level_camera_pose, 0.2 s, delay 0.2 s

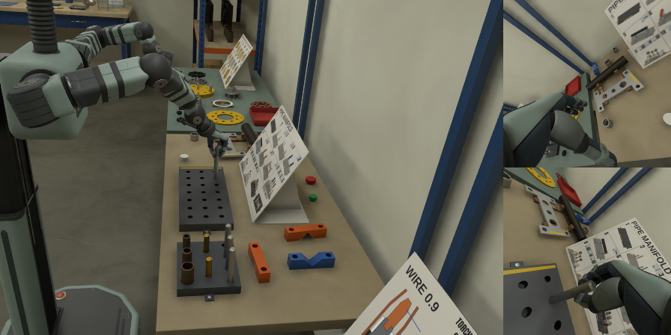R -70 678 1383, 3 100 2, 78 -4 62, 8, tips 12 30 104, 20 52 105, 5 48 105, -8 36 47. L -255 556 1661, 0 100 0, -83 0 -56, 81, tips 13 10 103, 18 -89 104, 3 -89 105, -11 -90 102. Base. Camera 808, 4 46 89, 100 -8 0
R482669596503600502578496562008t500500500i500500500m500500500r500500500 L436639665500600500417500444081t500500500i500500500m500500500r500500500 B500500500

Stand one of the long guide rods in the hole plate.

R482672596503600502578496562000t502510497i499493498m501497499r500500501
